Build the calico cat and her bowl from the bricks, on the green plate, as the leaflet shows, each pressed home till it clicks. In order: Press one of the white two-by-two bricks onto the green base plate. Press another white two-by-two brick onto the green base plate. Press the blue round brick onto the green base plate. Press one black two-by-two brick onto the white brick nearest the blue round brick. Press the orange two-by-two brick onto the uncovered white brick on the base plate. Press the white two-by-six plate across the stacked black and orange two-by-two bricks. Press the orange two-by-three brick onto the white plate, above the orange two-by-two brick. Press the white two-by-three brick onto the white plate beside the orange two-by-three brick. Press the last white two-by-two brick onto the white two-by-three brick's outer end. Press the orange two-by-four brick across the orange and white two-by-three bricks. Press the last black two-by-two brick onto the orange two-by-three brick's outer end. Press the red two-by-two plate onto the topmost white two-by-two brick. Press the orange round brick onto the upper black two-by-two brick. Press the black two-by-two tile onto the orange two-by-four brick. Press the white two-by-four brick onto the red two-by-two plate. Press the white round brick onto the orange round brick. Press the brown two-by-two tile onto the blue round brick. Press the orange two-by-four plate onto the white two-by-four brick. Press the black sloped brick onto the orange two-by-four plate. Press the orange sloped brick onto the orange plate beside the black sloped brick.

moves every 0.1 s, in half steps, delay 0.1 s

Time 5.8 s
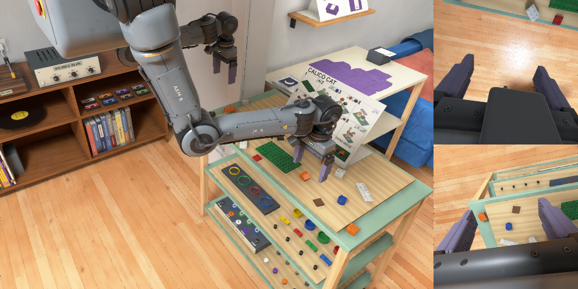C538 R580675446500600500443500582094e495617415 L514658563500600500557500418094e433613523

hold
B500500502
B500500509
B500500518
B500500527
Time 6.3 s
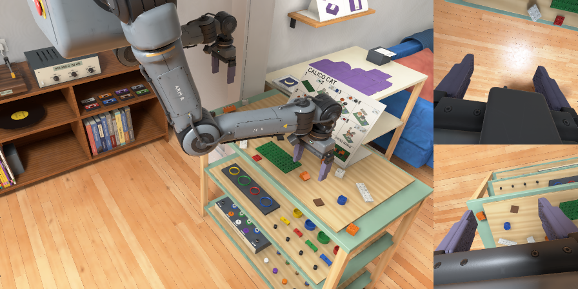C538 R580675449500600500442500581094e495617415 L512658565500600500558500419094e432613523

B499500535
B499499543
B499499551
B500499557
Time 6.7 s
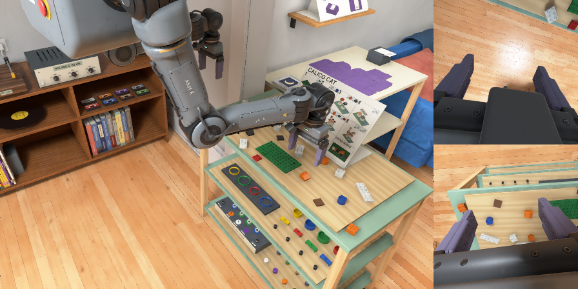C538 R579675466500600500433500574094e498617422 L498659573500600500567500426094e425613523

B500500563
B499500568
B499499572
B499499575
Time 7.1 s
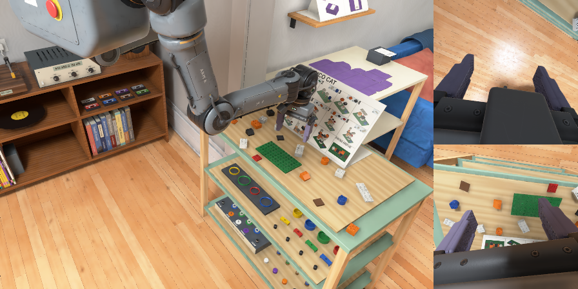C538 R573675496500600500419500559094e503617436 L472658585500600500581500441094e411613520

B499499578
B499500579
B499500579
B499499579
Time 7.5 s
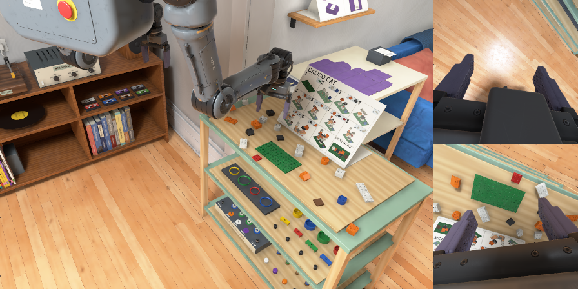C538 R557675529500600500407500538094e504617454 L438658590500600500593500462094e395613513

B499499577
B499499574
B499499570
B499499565
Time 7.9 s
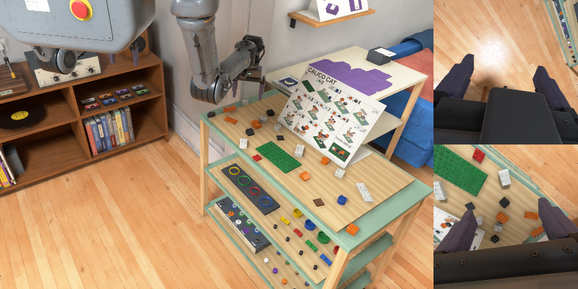C538 R535675556500600500401500515094e501617471 L405658588500600500599500485094e381613503

B500500560
B500500554
B499500547
B499499539
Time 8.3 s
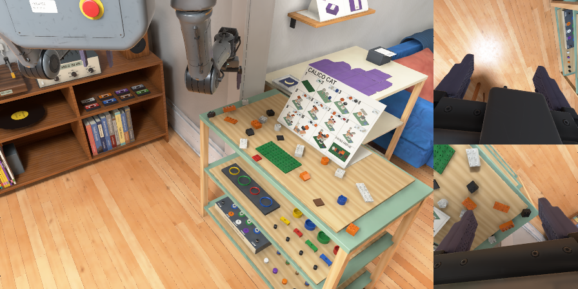C538 R514675574500600500400500497094e496617484 L380658581500600500600500503094e372613493

B500499531
B500500523
B500500514
hold
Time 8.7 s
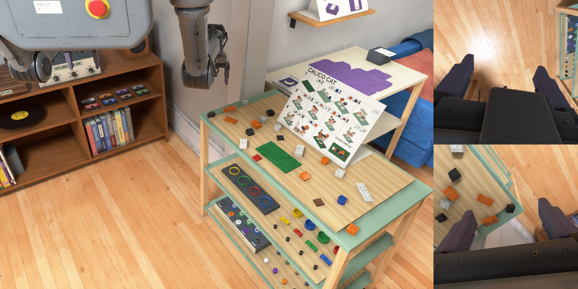C538 R503675581500600500401500488094e492617490 L369658576500600500599500512094e368613486

hold
hold
hold
hold
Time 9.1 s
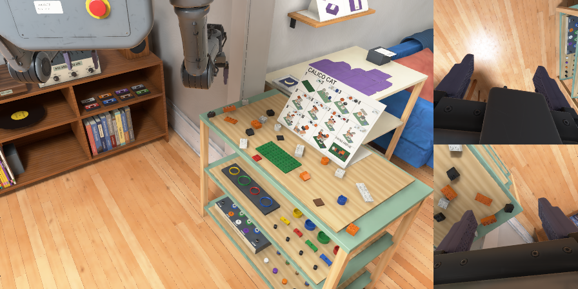C538 R503675581500600500401500487094e492617491 L369659576500600500599500513094e367613486

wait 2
R506498506502506500500
R517492515504514502500
R530486522506522504500
R540482531508532505500
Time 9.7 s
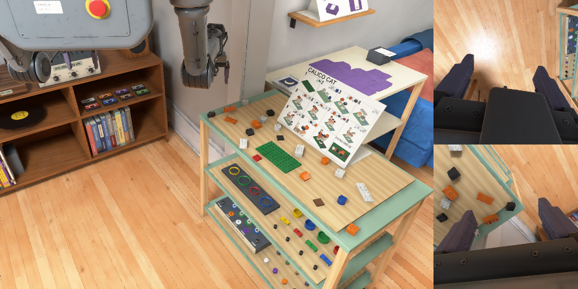C538 R505674582499600501400500493094e492616492 L369659576500600500599500513094e367613486

R551478539510544505500
R561472544513554507500
R576466549517564509500
R592460556521574511500
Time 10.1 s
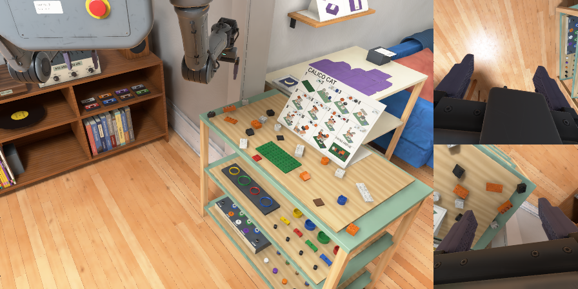C538 R516669590496599510403494525094e492614498 L369659576500600500599500513094e367613486

R607450563527586510500e504472556
R621442566531596510500e502466564
R631436563533602510500
R642432550535608510500
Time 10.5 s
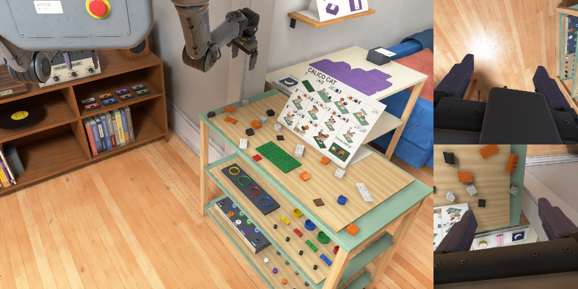C538 R539658604501595531439476576094e493608510 L369658576500600500599500513094e367613486

R647430534537616512500e510448565
R641434510535620514500e511440567
R627444485531622518500e510434565
R606460463528624522500e512428565
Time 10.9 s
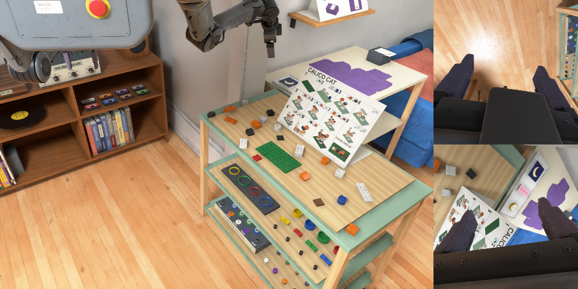C538 R570644612526586544519451585094e496596525 L369658576500600500599500513094e367613486

R577472447522624527500e514422561
R544480437516618527500e516420555
R518478439510606525500e516412551
R507470451505588522500e521406545
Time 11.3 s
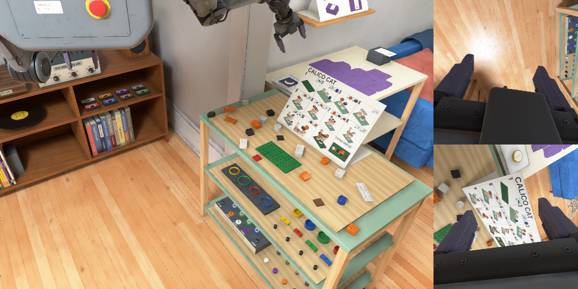C538 R588637601543587525585452523094e499580538 L369658576500600500599500513094e367613486

R510454467505570516500e527404538
R515446481505552512500e528404530
R515444489505540510500e530406522
R506446494503534510500e529404516
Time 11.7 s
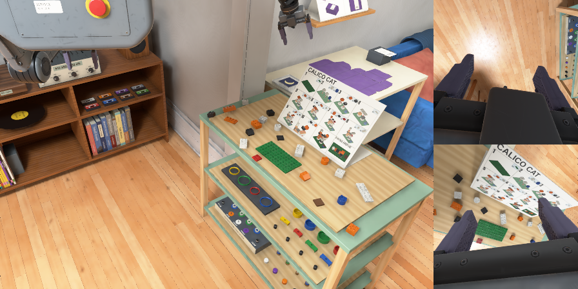C538 R590628593539592507589464471094e503559547 L369659576500600500599500513094e367613486

R494448498503530514500e531408508
R482452503503526516500e528414502
R472454506501522516500e524420496
R465450510501518518500e524420492
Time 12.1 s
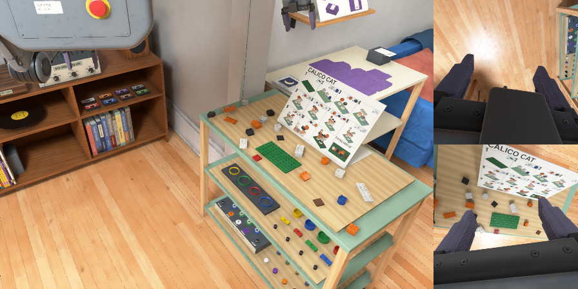C538 R589617593531595501582474450094e509539549 L369659576500600500599500513094e367613486

R459450515501514518500e523428488
R459448515499510518500e525432484
R457446517499508516500e521436483
R459446519501506516500e517448483
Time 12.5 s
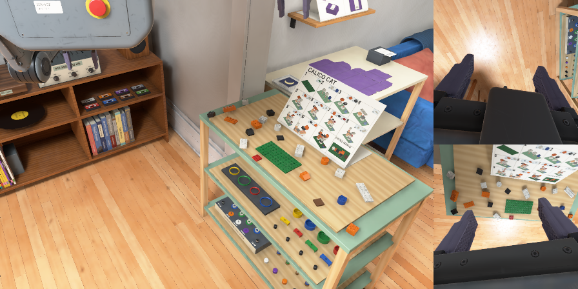C538 R580605596517598499579485440094e514522547 L369659576500600500599500513094e367613486

R459448517501502514500e517452483
R465452514501502512500e515458483
R469456512501500512500e515462481
R473460510501500510500
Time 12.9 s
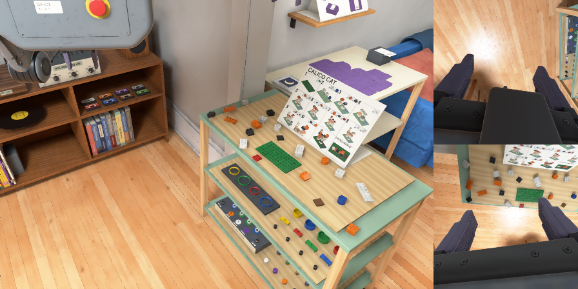C538 R572594600507600499578494438094e518511543 L369659576500600500599500513094e367613486

R478466507501500508500
R482474505500498506500
R488482505
R494490502500500502500
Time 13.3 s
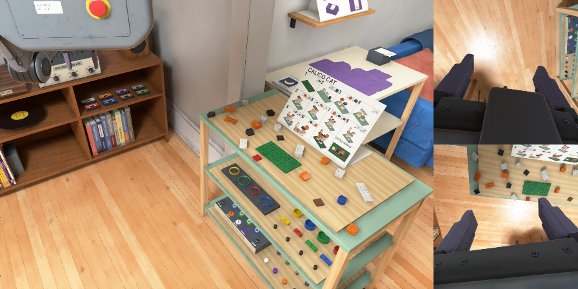C538 R566586602501600500579499438094e520506540 L369658576500600500599500513094e367613486

R498496500
hold
hold
hold
R500504500 L500502500
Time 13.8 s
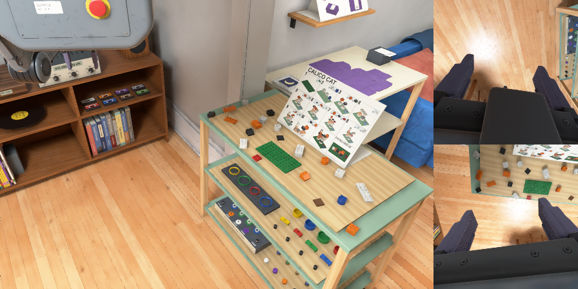C538 R566584602500600500579500438094e521506540 L369658576500600500599500513094e367613486

R500510500e496502500 L500510500e500508500
R500518500e496512498 L500518500e500520500
R500526500e498526500 L500528498e500530500
R500534500e498536500 L500534500e500536500
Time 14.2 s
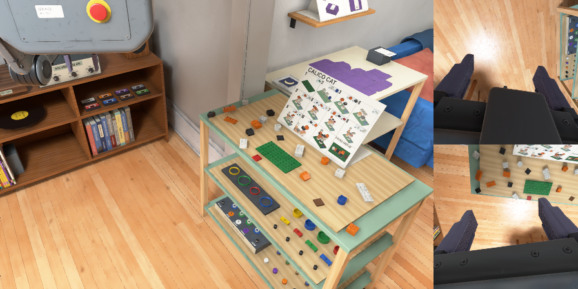C538 R566588602500600500579500438094e520507540 L369662576500600500599500513094e367615486

R500542500e498540502 L500542500e500540500
R500550500e498544502 L500550500e500540500
R500548500e498542502 L500548500e500540500
R500542500e498540500 L500540500e500540500
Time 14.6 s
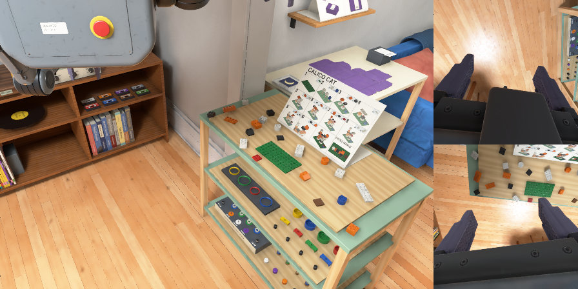C538 R566598602500600500579500438094e520516540 L369672576500600500599500513094e367623486

R500538500e498540500 L500538500e500540500
R500538500e498540500 L500538500e500540500
R500540500e498540500 L500540500e500540500
R500542500e498540500 L500542500e500540500
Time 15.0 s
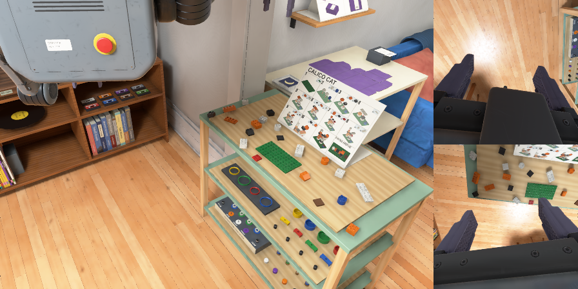C538 R566607602500600500579500438094e520525540 L369681576500600500599500513094e367632486

R500540500e500540500 L500540500e500540500
R500540500e500540500 L500540500e500540500
R500538500e500540500 L500538500e500540500
R500538500e500540500 L500536500e500540500
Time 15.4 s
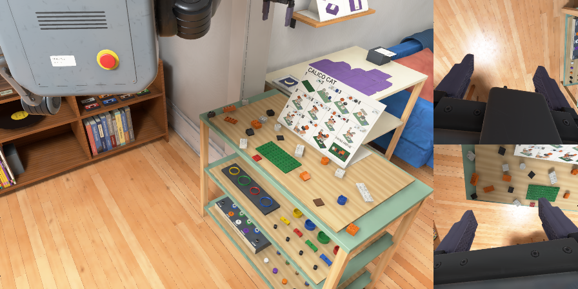C538 R566616602500600500579500438094e520534540 L369690576500600500599500513094e367641486

R500540500e500540500 L500540500e500540500
R500538500e500538500 L500540500e500540500
R500538500e500538500 L500540500e500540500
R500540500e498540500 L500540500e500540500
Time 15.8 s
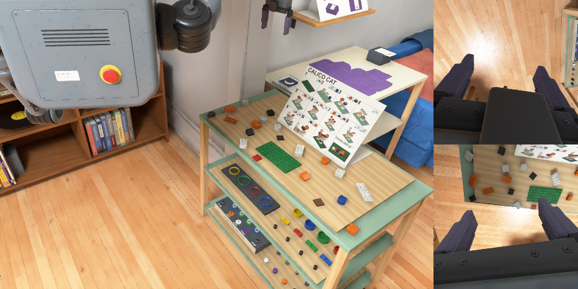C538 R566624602500600500579500438094e520543540 L369699576500600500599500513094e367650486

R500542500e498542500 L500540500e500540500
R500540500e500540500 L500540500e500540500
R500538500e500538500 L500538500e500540500
R500538500e500540500 L500538500e500540500
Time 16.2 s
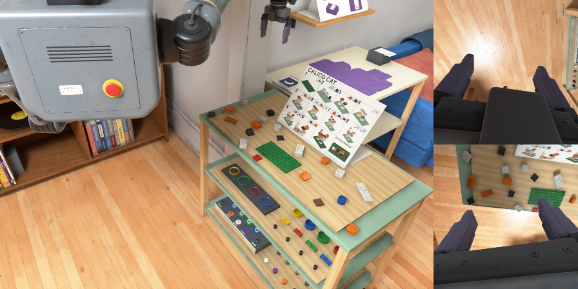C538 R566634602500600500579500438094e520552540 L369708576500600500599500513094e367659486

R500540500e500540500 L500540500e500540500
R500540500e500540500 L500540500e500540500
R500538500e500540500 L500538500e500540500
R502536500e500538500 L500536500e500540500
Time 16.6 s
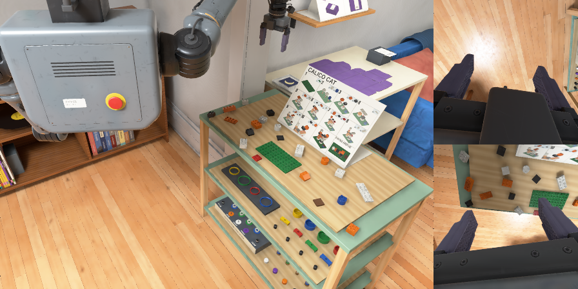C538 R566643602500600500579500438094e520561540 L369717576500600500599500513094e367668486

R500532500e500536498 L500530500e500540500
R500522500e500528498 L500522500e500534500
R500512500e500516498 L500514500e500518500
hold
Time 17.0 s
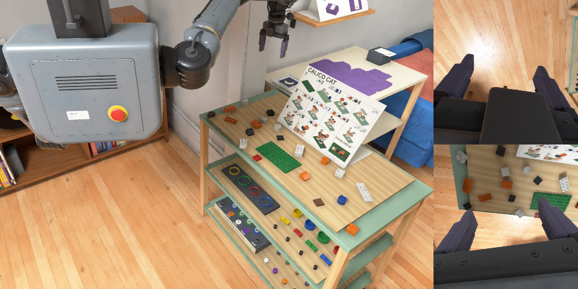C538 R566649602500600500579500438094e520569540 L369723576500600500599500513094e367677486

R500502502
hold
hold
hold
R500502500
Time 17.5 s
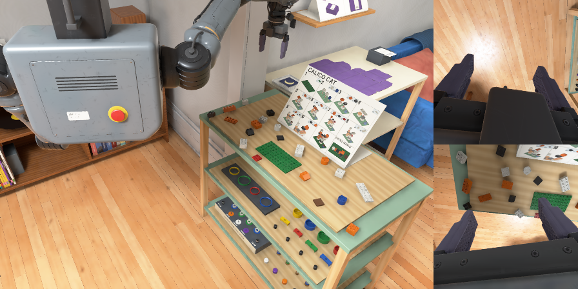C538 R566649602500600500579500438094e520569540 L369723576500600500599500513094e367677486

R500506500e498506500 L500506500e500508500
R500516500e498514500 L500516500e500516500
R500524500e498524500 L500524500e500524500
R500532500e498532500 L500532500e500532500
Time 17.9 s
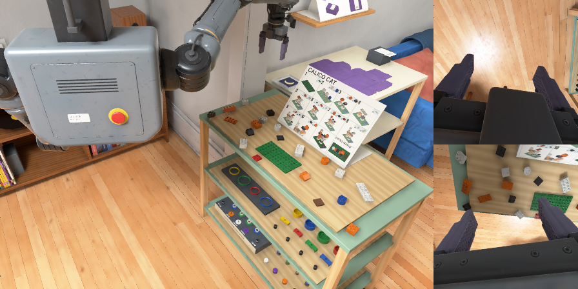C538 R566651602500600500579500438094e520571540 L369725576500600500599500513094e367679486

R500540500e498538500 L500540500e500538500
R500548500e498542502 L500548500e500540500
R500548500e498544502 L500548500e500540500
R500546500e498544502 L500544500e500540500
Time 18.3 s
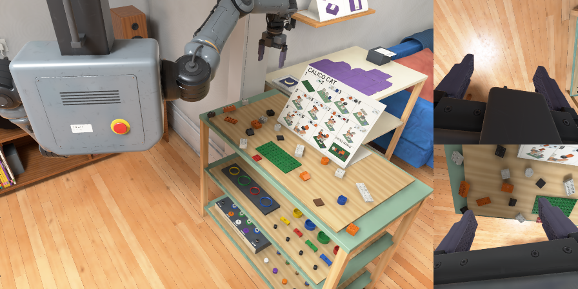C538 R566661602500600500579500438094e520579540 L369735576500600500599500513094e367687486

R500542500e498540502 L500542500e500540500
R500536500e498538500 L500538500e500540500
R500536500e500538500 L500538500e500540500
R500540500e498540500 L500540500e500540500
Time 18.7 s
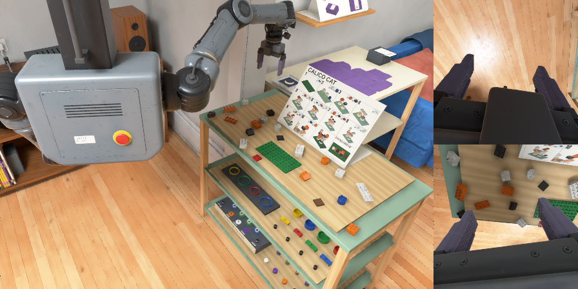C538 R566670602500600500579500438094e520588540 L369744576500600500599500513094e367696486

R500540500e500540500 L500538500e500540500
R500540500e500540500 L500540500e500540500
R500538500e500540500 L500538500e500540500
R500540500e498540500 L500540500e500540500
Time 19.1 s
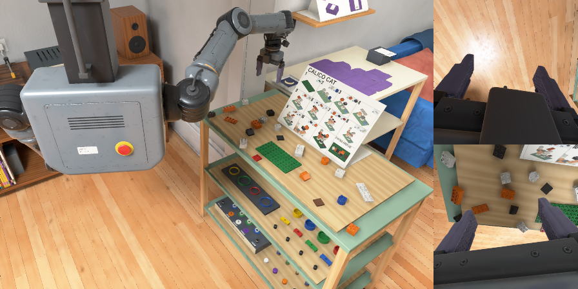C538 R566679602500600500579500438094e520597540 L369753576500600500599500513094e367705486

R500540500e498540500 L500540500e500540500
R500540500e500540500 L500540500e500540500
R500538500e500540500 L500538500e500540500
R500540500e500540500 L500540500e500540500
